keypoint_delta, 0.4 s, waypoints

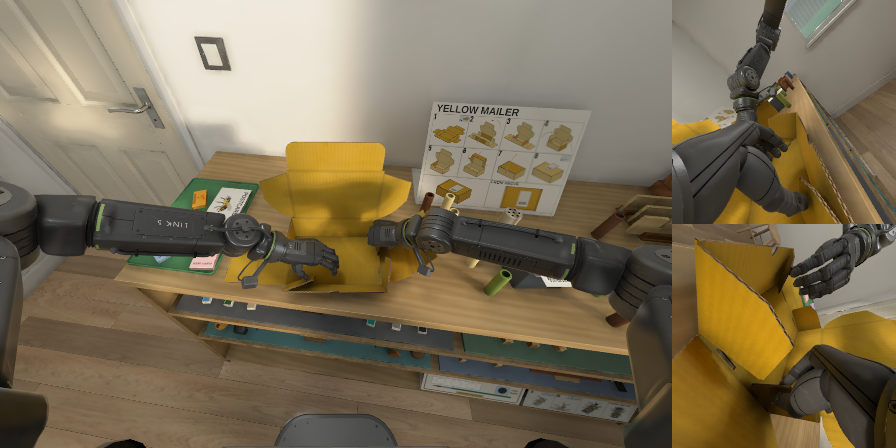R 112 537 402, 7 87 49, -99 0 14, 0, tips 13 33 104, 14 43 105, 6 38 53, -8 36 47, -18 35 43. L -38 511 296, 30 95 3, -95 30 -7, 55, tips 12 -5 105, 18 -73 105, 4 -73 105, -11 -74 102, -23 -75 91. Base. Head 0 49. Camera 582, 0 75 66, 100 0 0

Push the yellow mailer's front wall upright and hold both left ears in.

R500502501501501499501501499t507520491i504479489m500500500r500499500l500500500 L488484518506498501497500500t502500499i500500500m500500500r500500500 B500500500 E500499
